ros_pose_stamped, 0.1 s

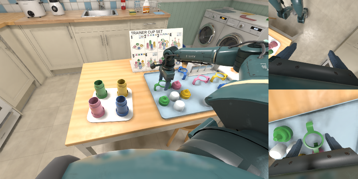R 444 -477 52, 0 1 -100, 94 -34 -1, 80. L 262 361 372, 0 0 -100, 0 100 0, 110. Base. Head -32 45. Camera 98 -43 525, 60 -37 -71, -53 -85 0
right_pose: {position: {x: 0.4442, y: -0.4769, z: 0.0516}, orientation: {x: -0.820, y: -0.573, z: 0.000, w: 0.004}}
right_gripper: {position: 0.0796}
left_pose: {position: {x: 0.2619, y: 0.3607, z: 0.3717}, orientation: {x: 0.000, y: 1.000, z: 0.000, w: 0.000}}
left_gripper: {position: 0.1100}
base: {forward: 0.0000, left: 0.0000, turn_left: 0.000}
head: {pan: -0.554, tilt: 0.787}

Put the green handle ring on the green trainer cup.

right_pose: {position: {x: 0.4441, y: -0.4770, z: 0.0517}, orientation: {x: -0.820, y: -0.572, z: 0.000, w: 0.004}}
right_gripper: {position: 0.0396}
left_pose: {position: {x: 0.2616, y: 0.3605, z: 0.3715}, orientation: {x: 0.000, y: 1.000, z: 0.000, w: 0.000}}
base: {forward: 0.0000, left: -0.0002, turn_left: 0.000}
